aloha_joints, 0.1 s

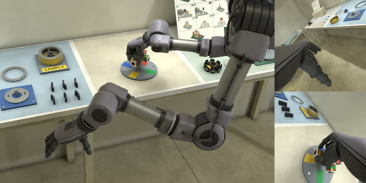R joints -13 2 102 -20 -58 38, 401 -334 82, 0 0 -100, 85 -52 0, 9, tips 15 30 124, 22 63 125, 5 45 63, -12 43 56, -28 40 50. L joints 7 14 103 13 -73 3, 518 346 188, 0 0 -100, -100 0 0, 96, tips 15 12 123, 26 -105 124, 5 -106 125, -16 -106 122, -40 -102 103. Torso joints 658. Base. Camera 248 1218 1131, 7 -78 -62, -99 -13 5
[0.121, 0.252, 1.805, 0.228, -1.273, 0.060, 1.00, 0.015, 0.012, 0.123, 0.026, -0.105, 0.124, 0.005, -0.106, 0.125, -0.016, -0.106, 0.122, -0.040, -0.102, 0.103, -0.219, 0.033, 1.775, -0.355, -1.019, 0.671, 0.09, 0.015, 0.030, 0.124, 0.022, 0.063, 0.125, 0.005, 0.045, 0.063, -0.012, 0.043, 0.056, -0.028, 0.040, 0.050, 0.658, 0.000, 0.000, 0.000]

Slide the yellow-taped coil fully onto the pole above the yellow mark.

[0.121, 0.252, 1.805, 0.227, -1.273, 0.060, 1.00, 0.015, 0.012, 0.123, 0.026, -0.105, 0.124, 0.005, -0.106, 0.125, -0.016, -0.106, 0.122, -0.040, -0.102, 0.103, -0.225, 0.049, 1.783, -0.341, -1.022, 0.674, 0.00, 0.020, 0.052, 0.117, 0.020, 0.042, 0.116, 0.005, 0.044, 0.063, -0.012, 0.043, 0.056, -0.027, 0.040, 0.051, 0.658, 0.000, 0.000, 0.000]
